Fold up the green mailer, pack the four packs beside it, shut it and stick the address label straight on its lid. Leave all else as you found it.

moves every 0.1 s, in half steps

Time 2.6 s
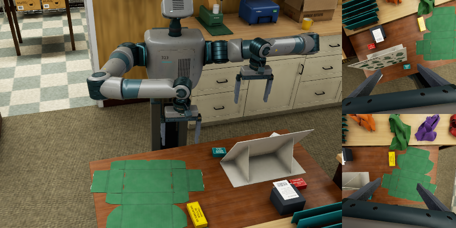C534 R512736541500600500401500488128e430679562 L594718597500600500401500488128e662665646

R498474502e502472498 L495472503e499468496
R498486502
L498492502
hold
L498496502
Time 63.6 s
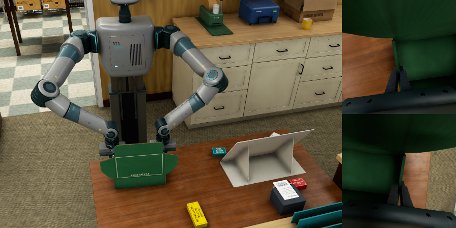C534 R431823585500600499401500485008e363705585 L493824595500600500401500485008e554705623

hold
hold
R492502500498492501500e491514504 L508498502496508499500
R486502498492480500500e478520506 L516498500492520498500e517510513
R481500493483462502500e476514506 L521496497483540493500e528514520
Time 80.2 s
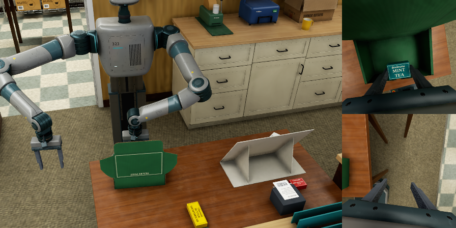C534 R361798564500600500401500486084e303695617 L459813596500600501401500486073e537714616

L501586502
L501578502
L501560502
L501544502
L501524502
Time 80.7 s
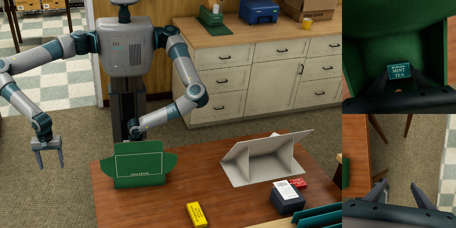C534 R361798564500600500401500486084e303695617 L459827596500600501401500486073e534723617

hold
hold
L501500502500500500510
L501500502500500500508
hold
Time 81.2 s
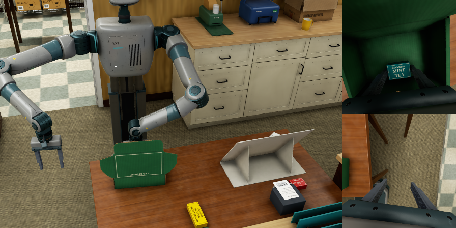C534 R361798564500600500401500486084e303695617 L459828596500600500401500486081e534724618

hold
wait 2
L501472502
L502442501e507460489
L504398501e516432486
L515376506e530418489
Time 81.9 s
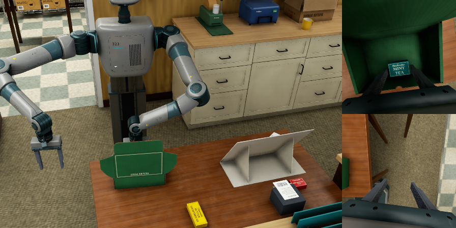C534 R361798564500600500401500486084e303695617 L460820596500600500401500486081e535719616

L553388520500506500500e562422506
L598420537500512500500e597438530
L638458550500516500500e624456554
L657482557502518501500e634466571
L661494558502520499500
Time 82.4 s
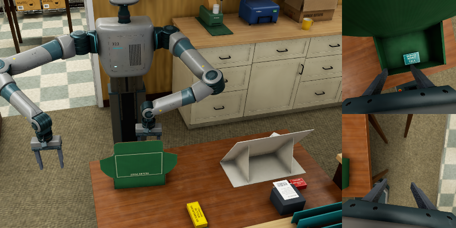C534 R361798564500600500401500486084e303695617 L479805603500600499400500494081e555706623

L661498558502520499497
L659498557501520498497
L661498558500520500500e620474615
L661498558500520500500e610470621
L660500560502520499500
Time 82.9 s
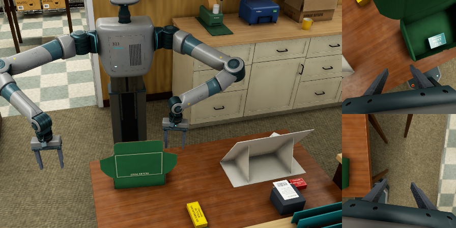C534 R361798564500600500401500486084e303696617 L511804614500600500400500508078e582700646

L661498558501518498500
L661498558501518498497
L661498558500518500500e573474644
L659498557500520500500
L659498557500520500500
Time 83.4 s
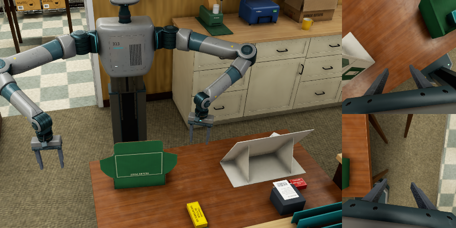C534 R361798564500600500401500486084e303696617 L545804626500600500402500522075e600695677

L659498557501520498500e540504650
L661500558501520498500e530502641
L661500558501520498497
L659498557501520498500
L659498555501520498500
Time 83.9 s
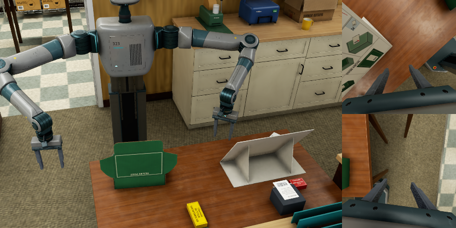C534 R361798564500600500401500486084e303695616 L578804638499600500407500536072e606695706

L657498557501520498500
L659498555501520498500
L659498557501520498500
L659496555501520498497
L659496557499520498500
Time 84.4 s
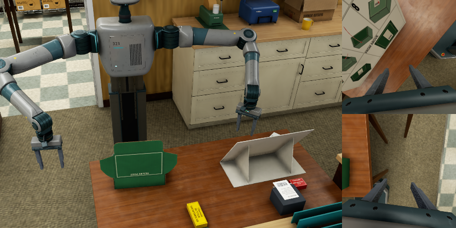C534 R361798564500600500401500486084e303695616 L611804649499600501413499549069e606695723

L659498557499520498500
L659498557501520498500
L657500555501520498500
L649508553501518498500
L635522547499516498497
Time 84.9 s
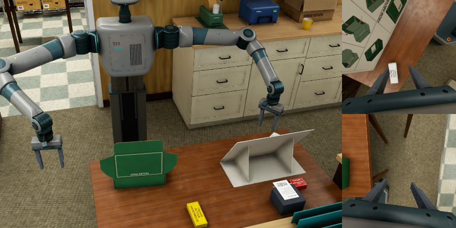C534 R361798564500600500401500486084e303695616 L644805661499600500420499560069e606695724

L594538534499512498500
L553550520
L519540507501504496500
hold
hold
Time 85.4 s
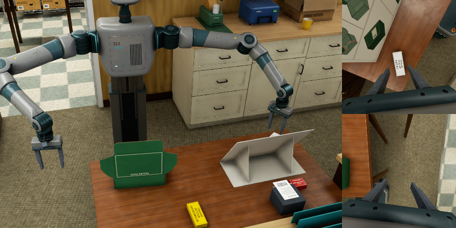C534 R361798564500600500401500486084e303695616 L656813665500600500424500565066e606699716

hold
hold
L498498501
hold
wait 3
L494496500
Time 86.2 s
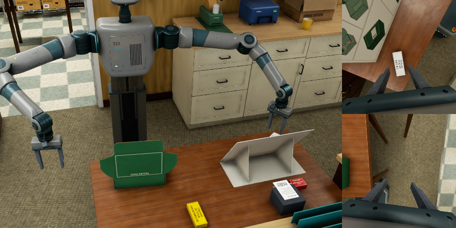C534 R361798564500600500401500486084e303695616 L656813665501600500424500565066e606699716

hold
hold
hold
hold
L496518501500498500500
L496540501500496500500
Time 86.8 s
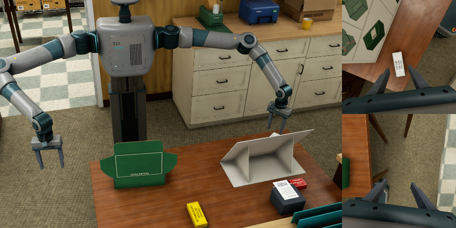C534 R361798564500600500401500486084e303695616 L655814665500600500423500564066e606699716

L494560500e498524452
L496566499500496500497
L498560499
L498550501
L498532501
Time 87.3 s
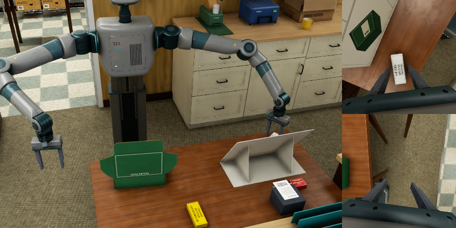C534 R361798564500600500401500486084e303695616 L655826665500600501422500563063e605704708

hold
hold
L499498502500500500496
hold
hold
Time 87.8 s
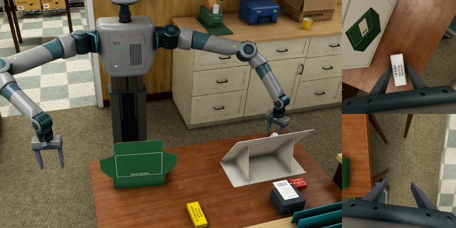C534 R361798564500600500401500486084e303695616 L655828665500600501422500563059e605706706

L498496501
hold
L498496501498500499493
hold
hold
hold
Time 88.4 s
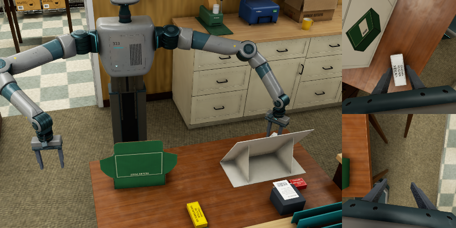C534 R361798564500600500401500486084e303695616 L655828665500600500422500563052e605706707

L498498501500500500460
L498498501500500500460
L498496501500500500490
L498496501500500500490
L498496501500500500490
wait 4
L499472502
